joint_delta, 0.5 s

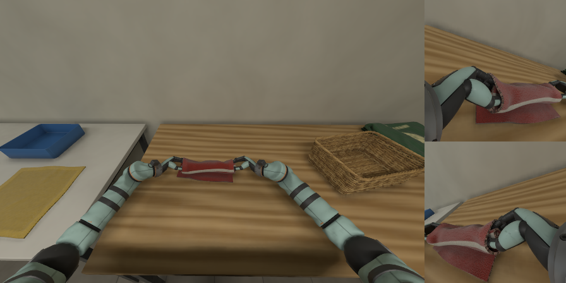R joints 41 34 -29 77 -102 39 -158, 610 -93 35, -3 92 -39, 99 -1 -11, 13, tips 13 26 104, 18 50 105, 3 54 105. L joints 38 33 -21 77 -105 47 -164, 609 121 34, -4 -92 -39, -99 -1 13, 14, tips 12 -28 104, 18 -54 105, 3 -55 105. Torso joints 211. Base. Head 0 30. Camera 172 0 544, 77 0 -64, 0 -100 0

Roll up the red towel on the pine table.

R500510511486533519455499t500500501i500499500m500499500 L494511511494520505475499t500501500i500501500m500501500 B500500500 E500501
